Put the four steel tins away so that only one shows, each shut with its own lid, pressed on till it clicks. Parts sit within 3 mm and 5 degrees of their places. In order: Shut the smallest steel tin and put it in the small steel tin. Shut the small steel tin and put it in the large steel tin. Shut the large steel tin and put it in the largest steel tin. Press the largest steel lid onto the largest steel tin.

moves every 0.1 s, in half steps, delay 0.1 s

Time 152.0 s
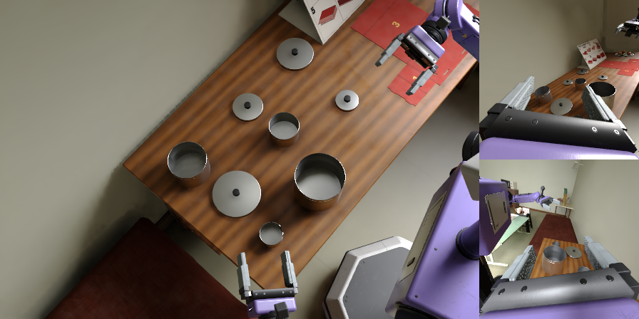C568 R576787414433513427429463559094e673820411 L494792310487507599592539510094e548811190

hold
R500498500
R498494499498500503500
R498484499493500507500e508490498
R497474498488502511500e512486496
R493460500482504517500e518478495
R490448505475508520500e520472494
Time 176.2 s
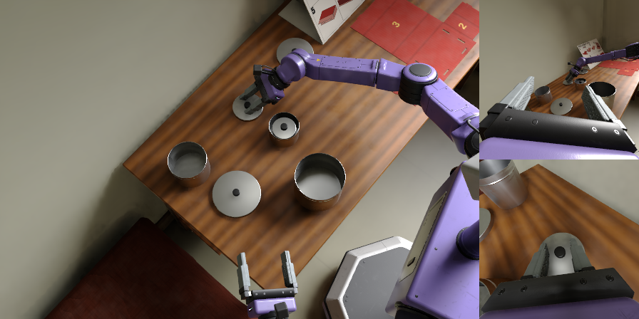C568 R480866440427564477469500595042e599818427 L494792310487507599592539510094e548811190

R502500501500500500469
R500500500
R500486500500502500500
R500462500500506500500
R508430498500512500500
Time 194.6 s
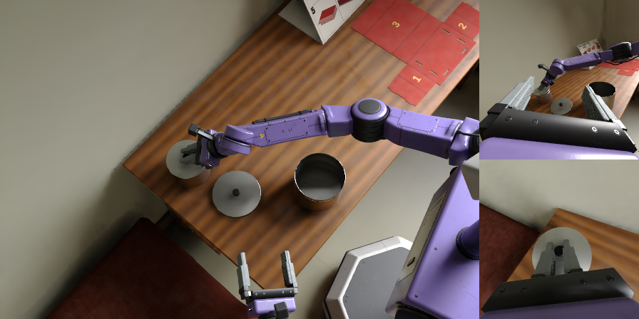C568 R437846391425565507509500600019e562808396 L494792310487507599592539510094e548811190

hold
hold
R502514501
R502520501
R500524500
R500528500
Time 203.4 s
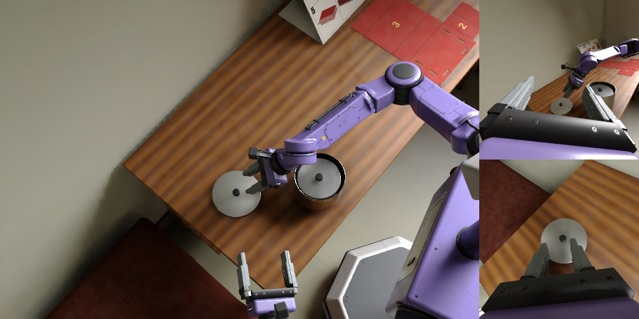C568 R478849370437577494492502600042e583811420 L494792310486507599592539510094e548811190

R447542502503526495500
R473528502
hold
hold
hold
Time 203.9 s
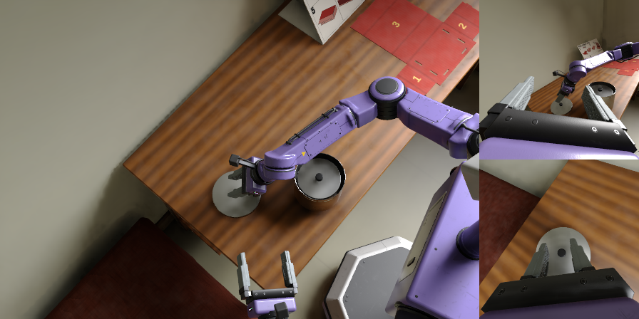C568 R471854370438579502503500600042e576812414 L494792310487507599592539510094e548811190

R500502500
hold
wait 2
R498526499
R498550499
R498564499
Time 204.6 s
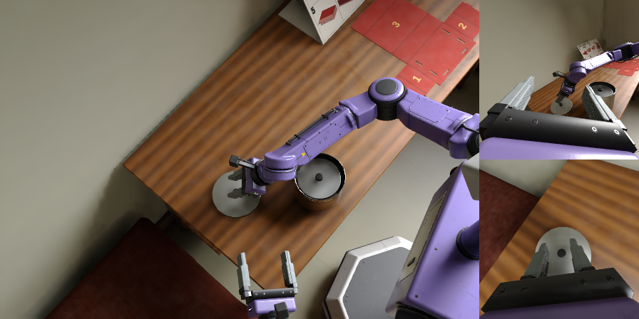C568 R471858370438579502503500600042e576814413 L494792310487507599592539510094e548811190

R497558501
R500542500
R500526500
hold
R500506500
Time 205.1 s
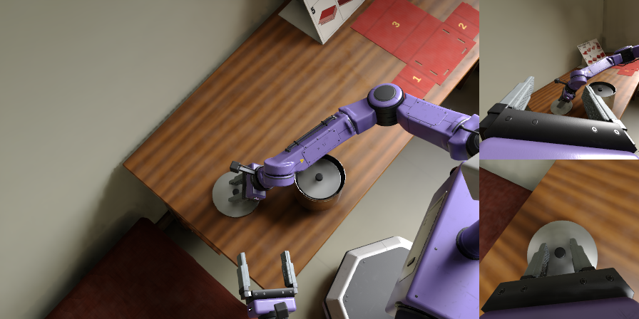C568 R471866370438579502503500600042e577817412 L494792310487507599592539510094e548811190

R500502500
hold
hold
R500500500500500500460
R500500500500500500460
R500500500500500500466
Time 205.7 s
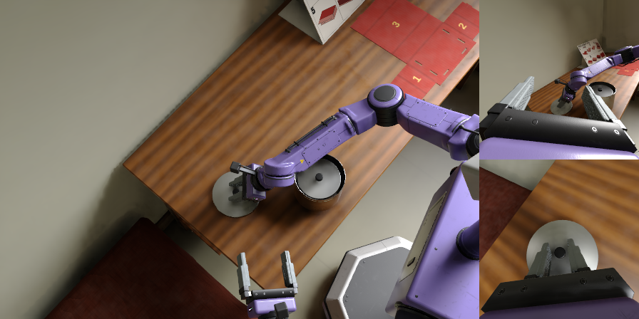C568 R471866370438579502503500600020e577817411 L494792310487507599592539510094e548811190

hold
R500486500500498500500
R503458499500494500500
R507424500500488500500e504472519
R516394501500480500500
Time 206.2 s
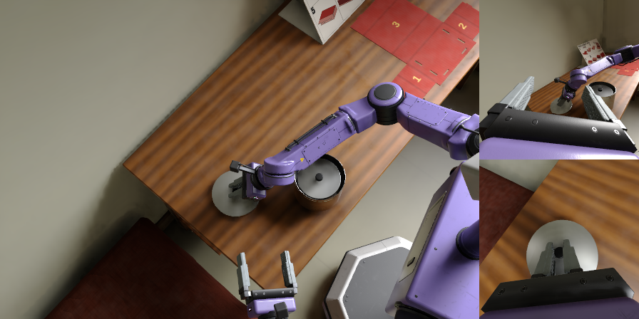C568 R471861370438579500500500600019e577815413 L494792310487507599592539510094e548811190

R532380506500472500500
R553378510500468500500
R575386517500466500500
R595402523500466500500
R609420530500466500500
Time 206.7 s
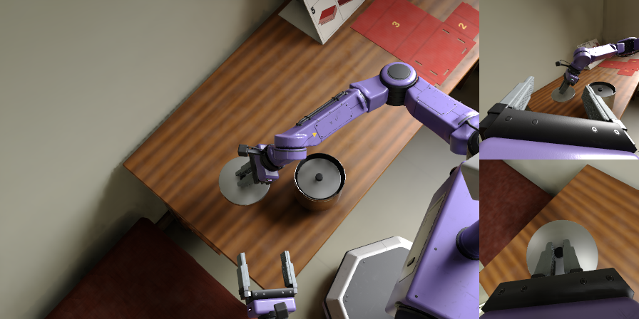C568 R482838372439578488480500598019e586805424 L494792310487507599592539510094e548811190

R620442534499466497500
R629460540499464497500e621486556
R633478545499464497500
R631490551500466500500
R625500557500466500500
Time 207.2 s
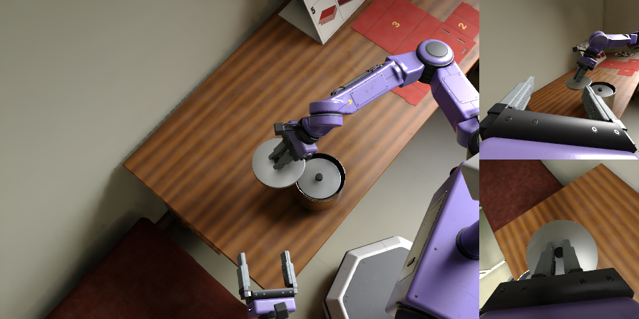C568 R507830381444578473457500590019e611801435 L494792310487507599592539510094e548811190

R611508557500470500500
R588512552499474497500
R561510539499482497500
R533508523
R514504511
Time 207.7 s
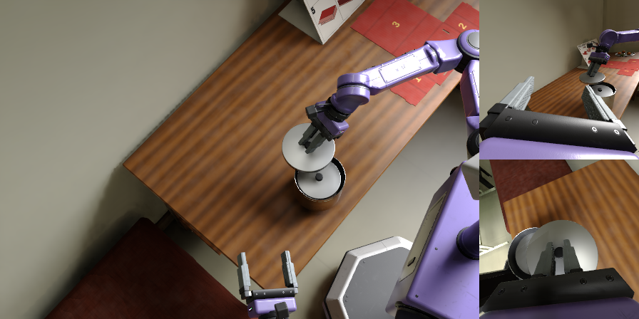C568 R524831390449579465443500582019e631798437 L494792310487507599592539510094e548811190

R504502505500498500500
hold
R502500501
hold
hold
hold
